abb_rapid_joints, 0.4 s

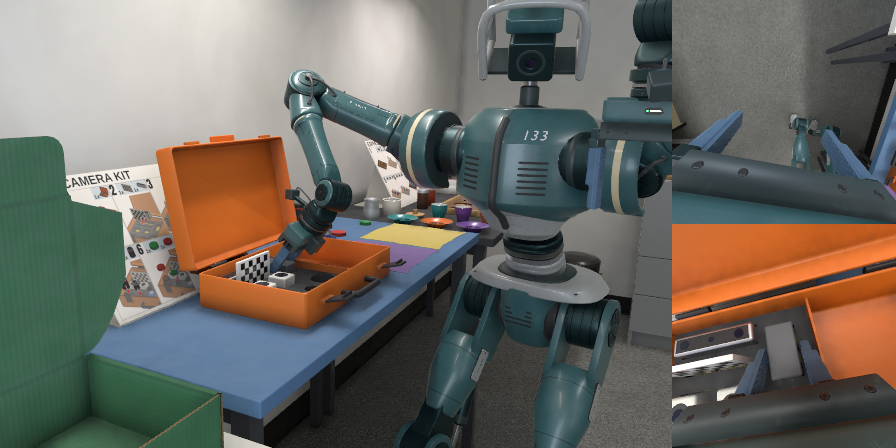R joints -48 131 20 131 -115 79 152, 356 -392 55, 15 -60 -79, -97 -25 0, 45. L joints -30 134 37 85 127 -92 21, 461 351 299, 0 0 -100, 0 -100 0, 110. Torso joints 346. Base. Camera 1197 533 417, -72 -66 -21, -67 74 1
T_ROB_R: MoveAbsJ [-48.5,130.6,20.1,131.2,-114.8,79.3,152.4], vmax, fine, tool0;
T_ROB_R: g_MoveTo 44.6;
T_ROB_L: MoveAbsJ [-30.1,133.8,37.3,85.4,126.7,-91.5,21.1], vmax, fine, tool0;
T_ROB_L: g_MoveTo 110.0;
Set_torso [346.4];
Set_base [0.0,0.0,0.0];

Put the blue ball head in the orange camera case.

T_ROB_R: MoveAbsJ [-47.1,130.2,20.0,131.6,-114.0,79.7,151.6], vmax, fine, tool0;
T_ROB_R: g_MoveTo 52.7;
Set_base [0.1,-0.1,0.0];
